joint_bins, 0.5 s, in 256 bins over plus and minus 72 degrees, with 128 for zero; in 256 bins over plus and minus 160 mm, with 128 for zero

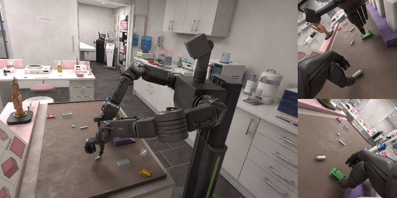R joints 109 -3 -134 79 96 -81 142, 552 -53 905, 0 0 -100, 38 -92 0, 47, tips 12 9 104, 18 69 105, 3 69 105, -10 69 102, -23 71 92. L joints 102 40 -123 97 85 -28 17, 564 121 896, 0 0 -100, -72 70 0, 30, tips 13 -18 104, 17 -61 105, 3 -61 105, -11 -61 102, -24 -63 92. Torso joints 703. Base. Camera 501 832 1452, -21 -91 -35, -98 18 10

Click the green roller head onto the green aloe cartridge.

127 128 129 128 127 127 128 149 128 128 128 128 128 128 128 128 128 128 128 128 128 128 128 128 128 128 128 128 128 128 96 128 128 128 128 128 128 128 128 128 128 128 128 128 128 128 129 128 128 128
